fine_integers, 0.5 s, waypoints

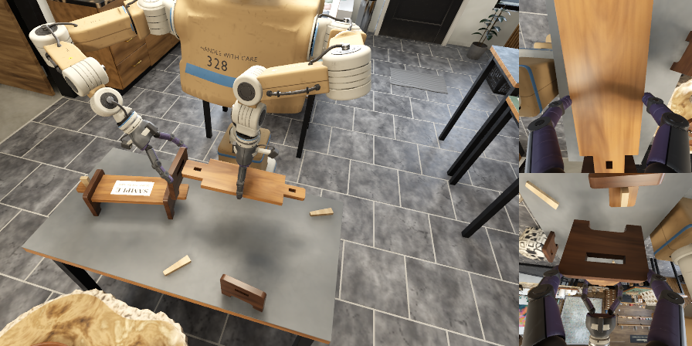R 350 -114 255, -6 65 -76, -99 -12 -3, 120, tips 0 -71 147, 0 65 147. L 330 84 222, 1 -5 -100, 99 11 0, 104, tips 0 63 146, 0 -58 147. Base. Camera 889 237 872, -67 -13 -73, -24 97 5
34986,-11356,25537,-19283,16907,6898,11961,0,-7093,14682,0,6528,14666,32969,8416,22204,20729,23090,-520,10385,0,6269,14623,0,-5776,14697,0,0,0

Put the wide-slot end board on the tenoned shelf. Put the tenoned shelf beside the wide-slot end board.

35120,-11954,25123,-17206,14754,9151,10437,0,-5444,15099,0,3088,14855,32973,8418,22287,20730,23093,-510,8900,0,4275,14763,0,-2770,14601,-1,-1,-1
